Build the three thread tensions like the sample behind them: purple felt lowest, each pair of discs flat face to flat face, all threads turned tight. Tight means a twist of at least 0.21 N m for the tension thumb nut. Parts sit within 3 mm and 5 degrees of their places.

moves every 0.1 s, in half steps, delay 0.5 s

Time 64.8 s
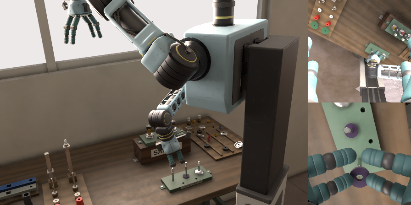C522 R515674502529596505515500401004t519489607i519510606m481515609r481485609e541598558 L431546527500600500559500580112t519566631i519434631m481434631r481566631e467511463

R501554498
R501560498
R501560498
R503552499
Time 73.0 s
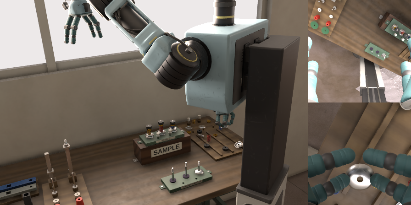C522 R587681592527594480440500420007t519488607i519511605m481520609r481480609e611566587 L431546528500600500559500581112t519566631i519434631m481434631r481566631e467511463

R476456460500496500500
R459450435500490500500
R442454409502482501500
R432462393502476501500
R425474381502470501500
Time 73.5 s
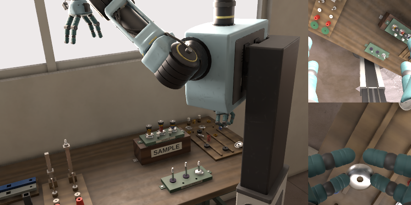C522 R587681592527594479440500420007t519488607i519511605m481520609r481480609e611566587 L431546528500600500559500580112t519566631i519434631m481434631r481566631e467511463

R421482376501468503500
R418488374501464503500
R418490374502462504500e420556517
R418492374501460506500e405560514
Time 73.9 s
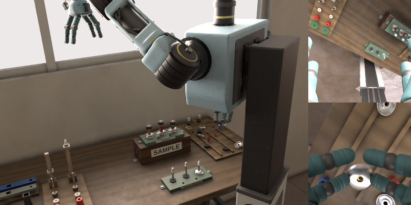C522 R582674585528594481444500417007t519488607i519511605m481520609r481480609e614563586 L431546528500600500559500580112t519566631i519434631m481434631r481566631e467511463

R418492374501460506500
R418494374499460504500
R418494374501460503500
R418496374501462503500
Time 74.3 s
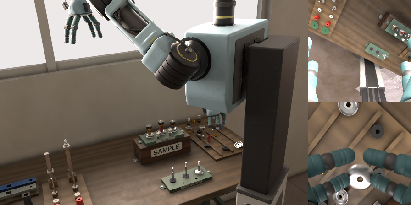C522 R570671566530595487458500409007t519488607i519511605m481520609r481480609e608568588 L431546528500600500559500580112t519566631i519434631m481434631r481566631e467511463

R418496374499462504500
R418496374499464504500
R419498375499468504500
R423500380499472504500
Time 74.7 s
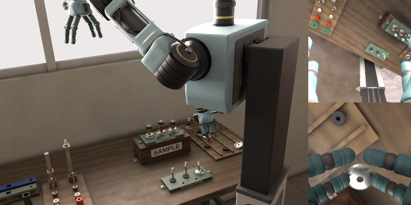C522 R557670547530595494479501402007t519488607i519511605m481520609r481480609e592578589 L431546528500600500559500580112t519566631i519434631m481434631r481566631e467511463

R430504392499478504500
R446508414498484503500e421526434
R463510440
R480510465499496502500
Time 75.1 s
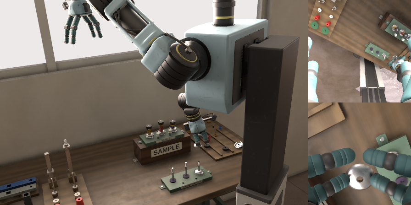C522 R544670529529596501499501400007t519488607i519511605m481520609r481480609e572589583 L431546528500600500559500580112t519566631i519434631m481434631r481566631e467511463

hold
hold
hold
hold
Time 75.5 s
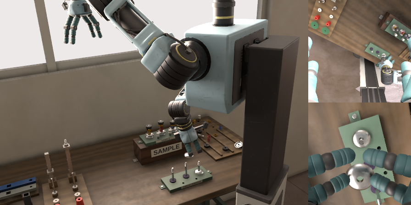C522 R532670512528596504513501401007t519488607i519511605m481520609r481480609e555597572 L431546527500600500559500580112t519566631i519434631m481434631r481566631e467511463

hold
hold
hold
R502500501
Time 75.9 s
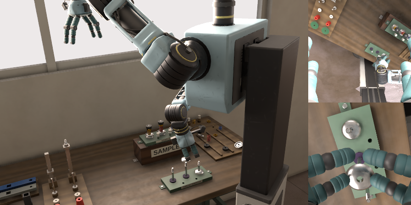C522 R529672508527596505515501401007t519488607i519511605m481520609r481480609e551598568 L431546528500600500559500580112t519566631i519434631m481434631r481566631e467511463

R503500502
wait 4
R503510499
R502518501
R503522499
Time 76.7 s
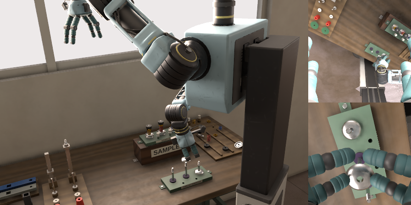C522 R530672508527596504515500401007t519488607i519511605m481520609r481480609e552598568 L431546528500600500559500580112t519566631i519434631m481434631r481566631e467511463

R501522498
R501526498
R501532498
R502546501
R503556499
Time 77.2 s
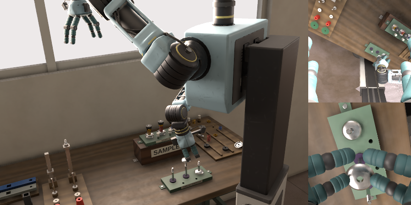C522 R530673508527596504515500401007t519488607i519511605m481520609r481480609e552598568 L431546527500600500559500580112t519566631i519434631m481434631r481566631e467511463

R503564499
R501564498502500501500
R501554498
R500540500
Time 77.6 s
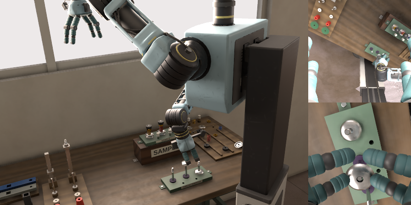C522 R530677508527596505515501401007t519488607i519511605m481520609r481480609e552599567 L431546528500600500559500580112t519566631i519434631m481434631r481566631e467511463

R500524500t500497501i500503502m500495497r500505497
Rt500491503i500510504m500501500r500499500
Rt500487503i500514505m500505501r500494501
Rt500489502m500506501r500493501
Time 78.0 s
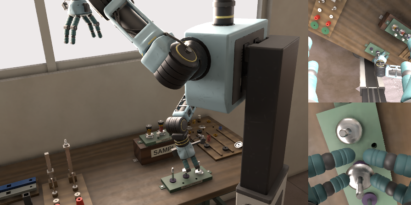C522 R530686508528596505515501401007t519488607i519511605m481520609r481480609e553602564 L431546528500600500559500580112t519566631i519434631m481434631r481566631e467511463

R503500499i500508502r500494501
Rr500497500
hold
hold
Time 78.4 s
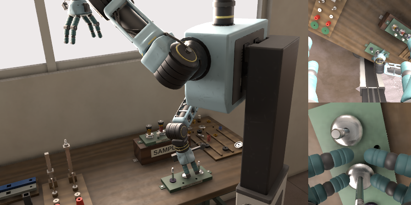C522 R530692508527596505515501401012t519485608i519514607m481520609r481480609e553604561 L431546527500600500559500580112t519566631i519434631m481434631r481566631e467511463

hold
R501482498
R503462499
R502434504
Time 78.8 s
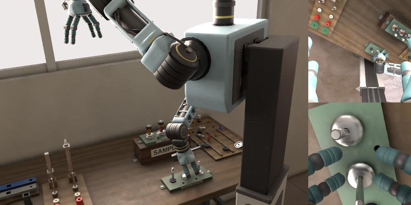C522 R530692508527596505515501401035t519474610i519525610m481526610r481474610e553604561 L431546527500600500559500580112t519566631i519434631m481434631r481566631e467511463

R507412512
R519404536500504500500
R535408564499508497500
R548428594499514497500
R558450615499520497500e589436590
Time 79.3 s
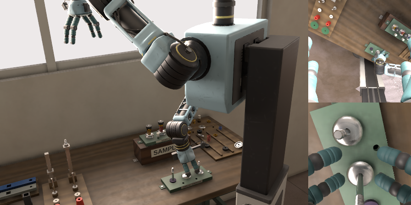C522 R530689508527596505514501401035t519474610i519526610m481526610r481474610e553603562 L431546527500600500559500580112t519566631i519434631m481434631r481566631e467511463

R563472630501524496500e604432583
R564488636501528496500e611430571
R562498639501532496500
R559506639501534496500
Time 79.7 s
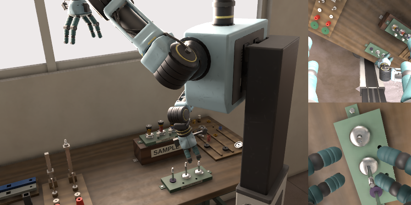C522 R533675514527596504512501401035t519474610i519526610m481526610r481474610e556598571 L431546527500600500559500580112t519566631i519434631m481434631r481566631e467511463

R555512642501536496500
R552514642501536496500
R547516643502536497500
R544518644501536498500
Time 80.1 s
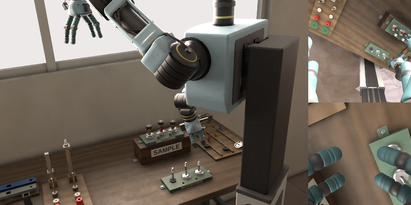C522 R542670534529596500499500400035t519474610i519526610m481526610r481474610e571588584 L431546528500600500559500580112t519566631i519434631m481434631r481566631e467511463

R539518645501536498500
R536518646499536497500
R533518646499534497500
R528518647499534497500
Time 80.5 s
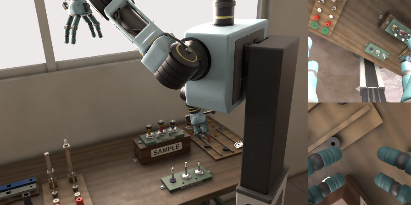C522 R550672556530595494480500402035t519474610i519526610m481526610r481474610e588579589 L431546528500600500559500580112t519566631i519434631m481434631r481566631e467511463

R526520646501532498500
R521520646501528498500e467512502
R519522639501524498500
R515522627501520498500
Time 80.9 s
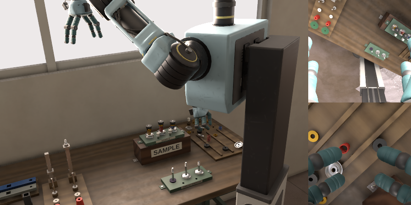C522 R556675578530595487462499408035t519474610i519526610m481526610r481474610e597573590 L431546528500600500559500580112t519566631i519434631m481434631r481566631e467511463

R510522598503514499500
R507520567
R503514535
R500508514
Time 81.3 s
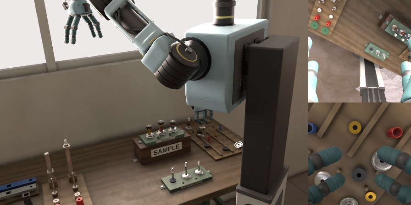C522 R560679601529594481446499416035t519474610i519526610m481526610r481474610e596573590 L431546528500600500559500580112t519566631i519434631m481434631r481566631e467511463

hold
hold
hold
R499498497500500500500
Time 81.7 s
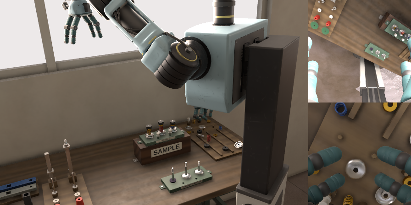C522 R562682617527594479440499420035t519474610i519526610m481526610r481474610e589578589 L431546528500600500559500580112t519566631i519434631m481434631r481566631e467511462

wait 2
R499512497500502500500
R499528497500506500500
R499546497500508500500
R499556497500508500500
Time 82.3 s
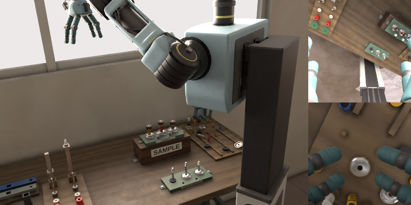C522 R562683618527594479440500420035t519474610i519526610m481526610r481474610e587579589 L431546528500600500559500580112t519566631i519434631m481434631r481566631e467511462

R501552496
R501540496
R501524496
R502512497503498499500t500505499i500496499m500495499r500505499
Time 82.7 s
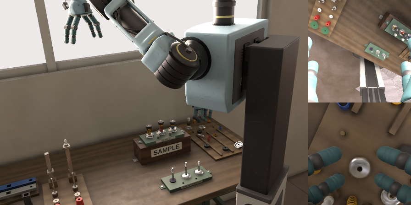C522 R562686618527594479439500421035t519474610i519526610m481526610r481474610e585581589 L431546528500600500559500580112t519566631i519434631m481434631r481566631e467511462

Rt500511499i500489499m500489499r500511499
R501500498502496501500i500490499
R501498498500496500500t500505499i500494499m500500499r500500499
R501500498500494500500i500499499m500498499r500502499
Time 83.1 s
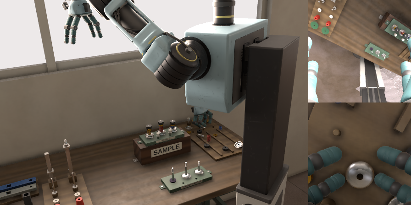C522 R562694618526594477436499423035t519474610i519526610m481526610r481474610e578588585 L431546528500600500559500580112t519566631i519434631m481434631r481566631e467511462

Rt500500499i500498498m500496497r500504497
R501498498500494500500t500503498i500495497m500492497r500508497
R501488498t500504498i500494496m500491496r500509496
R502476497i500495497
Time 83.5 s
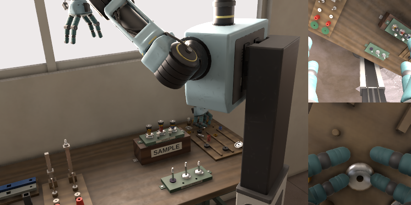C522 R562694618526594479437500422017t519484609i519517609m481520610r481479610e577589584 L431546527500600500559500580112t519566631i519434631m481434631r481566631e467511462

R502456497
R502442497i500499500
R502440497
R501450496e524462518
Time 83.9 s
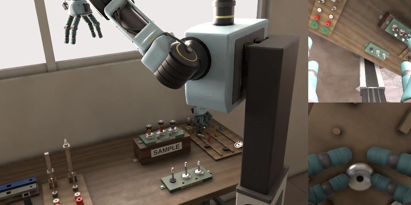C522 R562694619527594479440500420013t519485608i519514607m481521609r481480609e578589584 L431546528500600500559500580112t519566631i519434631m481434631r481566631e467511463

R501466496
hold
hold
hold
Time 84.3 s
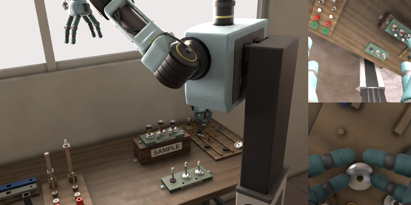C522 R562688619527594480440500420007t519488607i519511605m481520609r481480609e582585587 L431546528500600500559500580112t519566631i519434631m481434631r481566631e467511462

hold
hold
hold
hold
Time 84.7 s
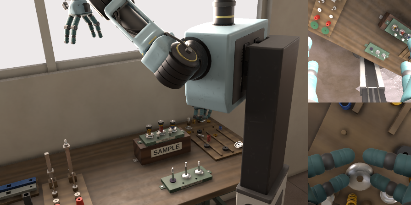C522 R562683619527594480440500420007t519488607i519511606m481520609r481480609e586580589 L431546528500600500559500580112t519566631i519434631m481434631r481566631e467511462

R499496494
hold
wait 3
R499484490
R500470478
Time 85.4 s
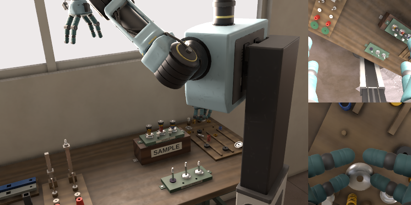C522 R562683618527594479440500420007t519488607i519511606m481520609r481480609e586579589 L431546528500600500559500580112t519566631i519434631m481434631r481566631e467511462

R498456448500498500500
R497452417500494500500
R495456384500492500500
R489464364500488500500
R485472351498486499500
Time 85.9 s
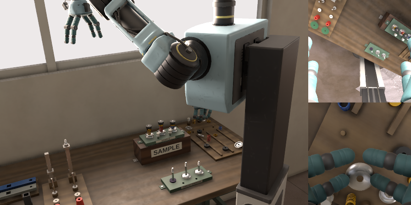C522 R562683618527594479440500420007t519488607i519511606m481520609r481480609e587579589 L431546528500600500559500580112t519566631i519434631m481434631r481566631e467511462

R480480348498484499500
R477484346498482499500
R472488345497480501500
R467490347497480501500e467520502
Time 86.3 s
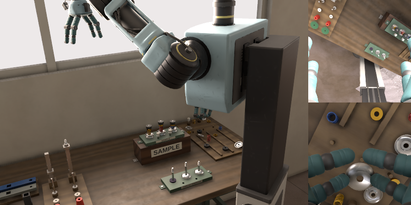C522 R561677608528594481442500418007t519488607i519511606m481520609r481480609e595573590 L431546528500600500559500580112t519566631i519434631m481434631r481566631e467511462

R463492349497480501500
R456494352500480500500
R451494353500478500500
R444494356500478500500
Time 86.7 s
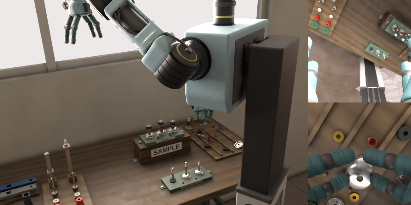C522 R558673586530594483449501414007t519488607i519511606m481520609r481480609e599571590 L431546528500600500559500580112t519566631i519434631m481434631r481566631e467511463

R439494357497478501500
R434496361497478501500e387558469
R427496363499480502500e377556457
R422496367500480500500
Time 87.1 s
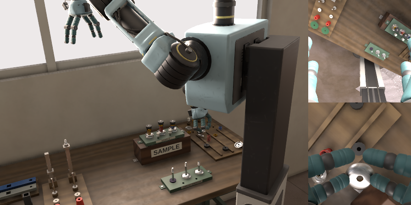C522 R553672563531594486459500409007t519488607i519511606m481520609r481480609e594575590 L431546528500600500559500580112t519566631i519434631m481434631r481566631e467511463

R420496371500482500500
R417496371499482502500
R413498374499484502500
R415502382499486502500
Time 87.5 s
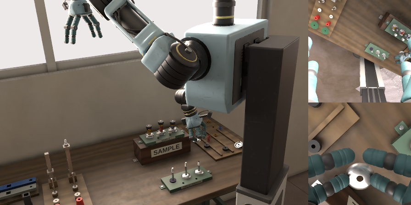C522 R543671541533594490470500405007t519488607i519511606m481520609r481480609e579584587 L431546528500600500559500580112t519566631i519434631m481434631r481566631e467511463

R420504392499488502500
R436508415
R455510441
R474508466
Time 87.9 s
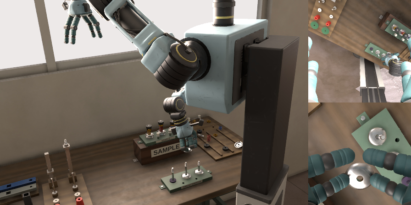C522 R531671521534594494480501402007t519488607i519511606m481520609r481480609e559592578 L431546528500600500559500580112t519566631i519434631m481434631r481566631e467511463

hold
hold
hold
hold
